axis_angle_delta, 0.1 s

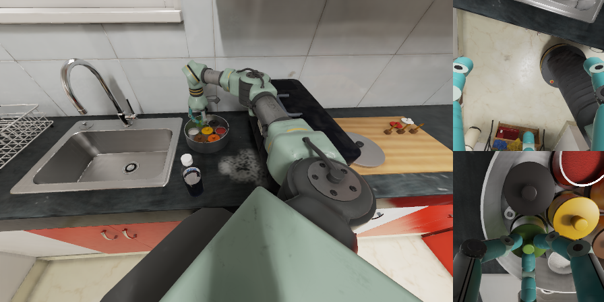R 601 -443 65, 0 0 -100, -26 96 0, 17, tips 0 -18 145, 14 8 145, -14 8 145. L 521 191 435, 0 0 -100, 0 -100 0, 142, tips 0 82 147, 71 -41 147, -71 -41 147. Base. Head -48 48. Camera 79 -60 545, 45 -50 -75, -74 -67 0

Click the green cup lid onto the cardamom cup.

right position: 0.0 0.0 -0.1; gripper: 2.3; thumb: 0.0 -0.1 0.0; index: 0.4 0.1 0.0; middle: -0.3 0.2 0.0
left position: 0.0 0.0 0.0
base: 0.0 0.0 0.0
